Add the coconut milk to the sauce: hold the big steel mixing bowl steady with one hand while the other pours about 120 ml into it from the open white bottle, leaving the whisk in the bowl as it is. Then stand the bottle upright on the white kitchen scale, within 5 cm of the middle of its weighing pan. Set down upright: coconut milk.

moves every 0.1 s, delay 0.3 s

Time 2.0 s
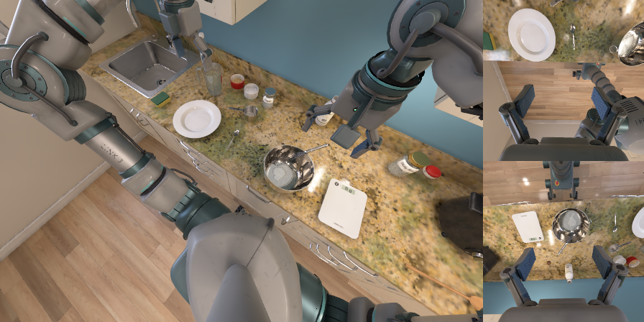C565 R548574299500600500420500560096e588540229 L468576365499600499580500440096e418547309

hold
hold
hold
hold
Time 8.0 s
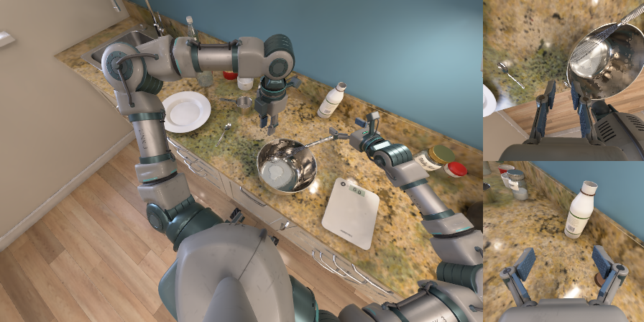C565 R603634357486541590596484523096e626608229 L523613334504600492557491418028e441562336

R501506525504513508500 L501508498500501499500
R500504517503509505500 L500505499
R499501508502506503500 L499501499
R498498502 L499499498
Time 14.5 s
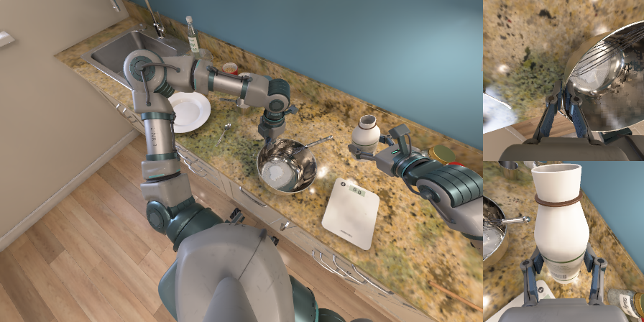C565 R594609314490560580582460540063e628592196 L527634332505600492555490417005e445568341

R469517484493496488500
R481518495494498486500
R493513499495500486500
R501506498495500487500
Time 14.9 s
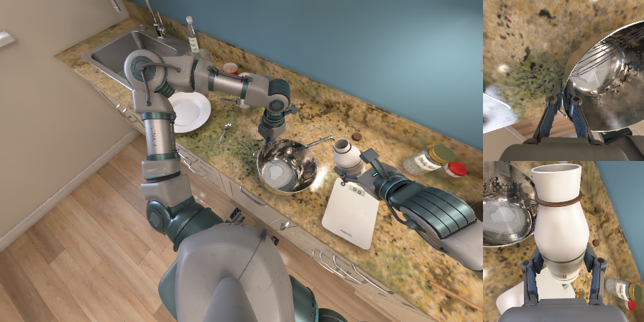C565 R578614300496570572571452551063e626586198 L527635332505600492555491417005e445568341

R504502497496500489500
R503501497497500491500
R501500498498500493500
R500499498499500496500
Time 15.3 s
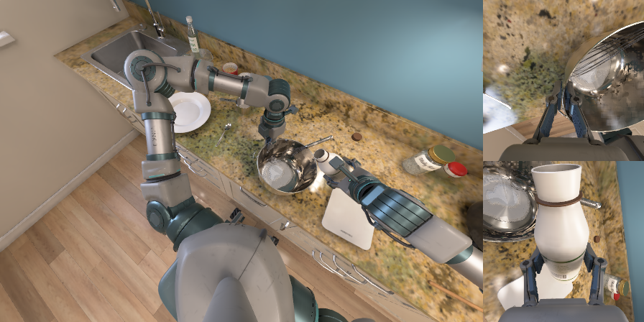C565 R576620300509574566560443556063e624581204 L527635332505600492555490417005e445568341

hold
hold
hold
hold
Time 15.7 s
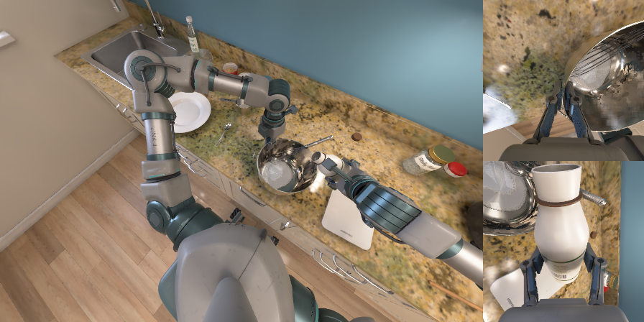C565 R577621299516575564555439557063e624580206 L527635332505600492555490417005e445568341

hold
R500497501
hold
R499498500
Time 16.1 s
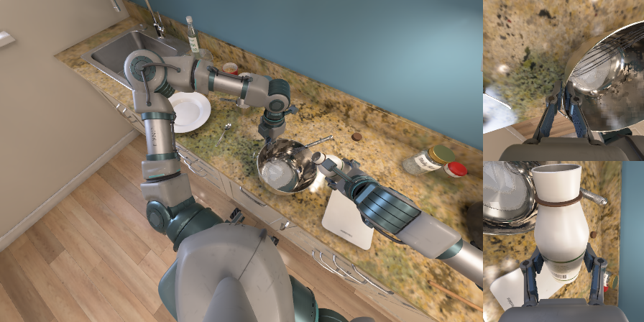C565 R577621299516575564555439557063e624580206 L527635332505600492555490417005e445568341

hold
hold
hold
hold
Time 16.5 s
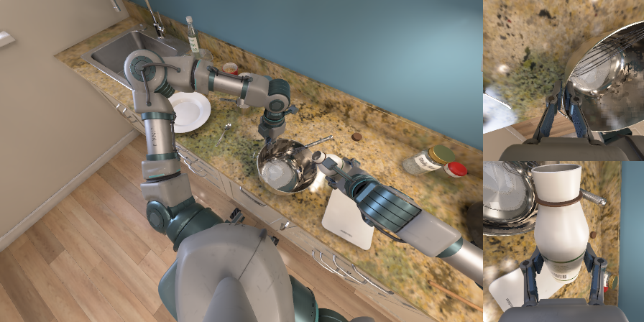C565 R577621300516575564555439557063e624580207 L527635332505600492555490417005e445568341

R500498499500500496500
R501498498499500493500
R501499498498500492500
R501499498497500491500e494490509
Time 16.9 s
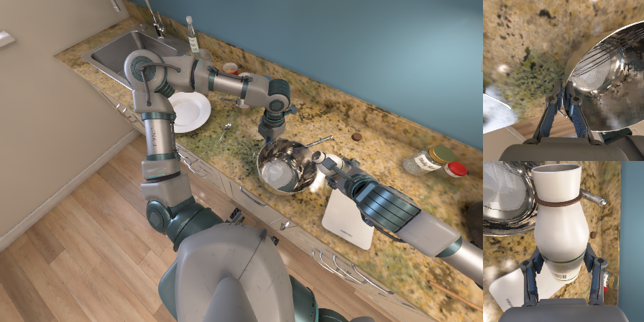C565 R578621300516575564555439557063e623580207 L527635332505600492555490417005e445568341

R501499498497500490500
R501498498497500490500
R501498498497500491500
R500497499498500492500
